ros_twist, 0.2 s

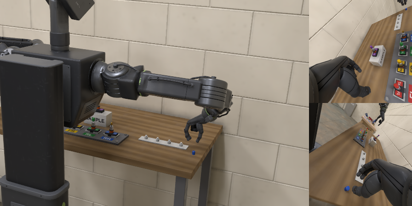R 388 -404 928, 1 1 -100, 23 97 1, 26, tips 13 20 104, 20 58 106, 5 59 105, -8 34 55, -18 32 50. L 431 260 1042, 0 0 -100, -82 57 0, 28, tips 13 -11 104, 13 -68 105, 5 -37 62, -8 -33 55, -18 -33 50. Base. Camera -1072 -769 1567, 89 33 -31, 37 -93 5

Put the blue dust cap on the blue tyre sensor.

right_twist: {linear: {x: -0.002, y: -0.010, z: -0.020}, angular: {x: 0.02, y: 0.00, z: 0.09}}
right_gripper: {position: 0.026}
right_thumb: {thumb_x: 0.000, thumb_y: 0.000, thumb_z: 0.000}
right_index: {index_x: 0.000, index_y: 0.000, index_z: 0.000}
right_middle: {middle_x: 0.000, middle_y: 0.000, middle_z: 0.000}
right_ring: {ring_x: 0.000, ring_y: 0.000, ring_z: 0.000}
right_little: {little_x: 0.000, little_y: 0.000, little_z: 0.000}
left_twist: {linear: {x: 0.000, y: 0.000, z: 0.000}, angular: {x: 0.00, y: 0.00, z: 0.00}}
left_gripper: {position: 0.028}
left_thumb: {thumb_x: 0.000, thumb_y: 0.000, thumb_z: 0.000}
left_index: {index_x: 0.000, index_y: 0.000, index_z: 0.000}
left_middle: {middle_x: 0.000, middle_y: 0.000, middle_z: 0.000}
left_ring: {ring_x: 0.000, ring_y: 0.000, ring_z: 0.000}
left_little: {little_x: 0.000, little_y: 0.000, little_z: 0.000}
cmd_vel: {linear: {x: 0.000, y: 0.000}, angular: {z: 0.00}}
